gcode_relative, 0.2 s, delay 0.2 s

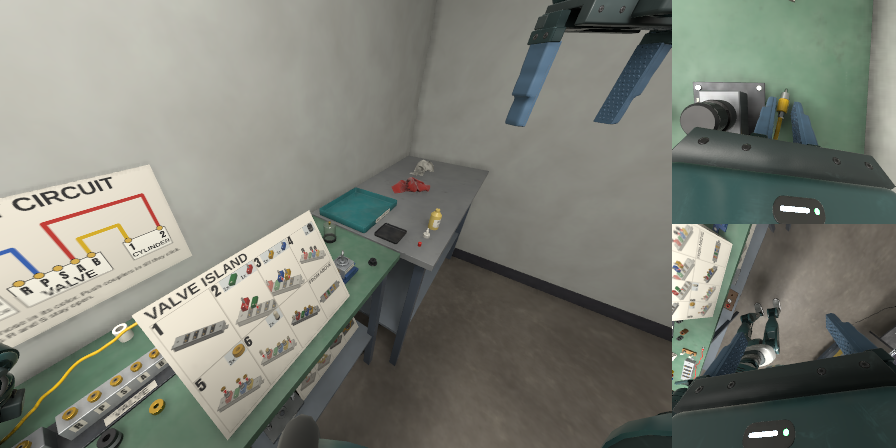R 366 -311 1400, 0 0 -100, 0 -100 0, 110. L 304 604 877, -26 39 -88, 84 54 -1, 22. Base. Camera 117 -11 1437, 83 -11 -55, -13 -99 0

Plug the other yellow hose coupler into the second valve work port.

T2 G91 G1 X-0.7 Y0.1 Z-3.4
